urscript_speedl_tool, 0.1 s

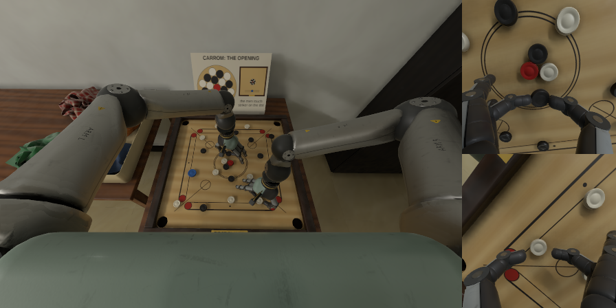R 120 653 191, -9 99 -11, -76 0 65, 37, tips 0 -28 129, 23 103 129, 0 26 130, -23 101 131. L -10 651 419, 5 100 -2, -93 5 35, 24, tips 0 23 129, 23 -77 145, 0 -18 130, -23 -79 145. Base. Head 0 57. Camera 677, 0 84 54, 100 0 0

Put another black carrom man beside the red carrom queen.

speedl(in_tool([0.000, 0.000, 0.000, 0.00, 0.00, 0.00]), a=5) # right
rq_move(181) # right
set_thumb([0.000, 0.000, 0.000]) # right
set_index([0.000, 0.000, 0.000]) # right
set_middle([0.000, 0.000, 0.000]) # right
set_ring([0.000, 0.000, 0.000]) # right
speedl(in_tool([0.000, -0.007, 0.004, 0.00, 0.00, 0.00]), a=5) # left
rq_move(236) # left
set_thumb([0.000, 0.000, 0.000]) # left
set_index([0.000, 0.000, 0.000]) # left
set_middle([0.000, 0.000, 0.000]) # left
set_ring([0.000, 0.000, 0.000]) # left
set_base([0.000, 0.000, 0.00])
set_head([0.00, 0.00])
